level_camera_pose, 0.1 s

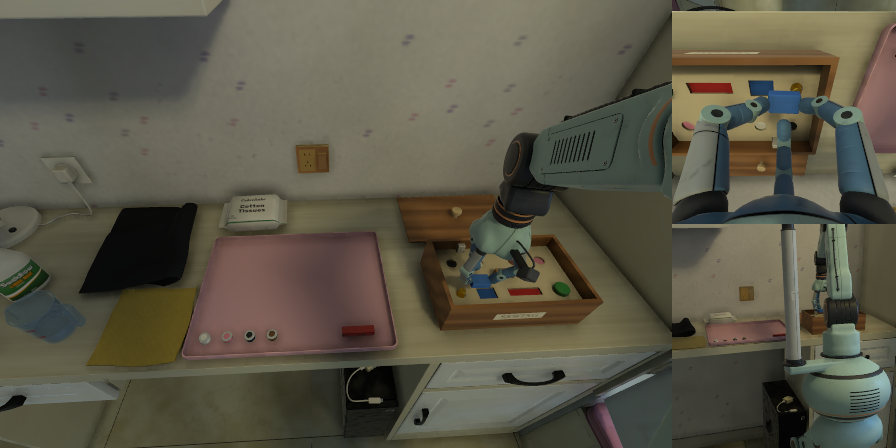R 277 493 352, -1 100 -1, -89 0 46, 29, tips 0 -27 146, 22 15 147, -12 7 142. Base. Head -3 46. Camera 617, 0 72 70, 100 0 0
R569623338499600499411500546029t500500500i500500500m500500500 B500500500 E500500

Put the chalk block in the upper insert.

R577628339500600499411501546013t500509497i491489495
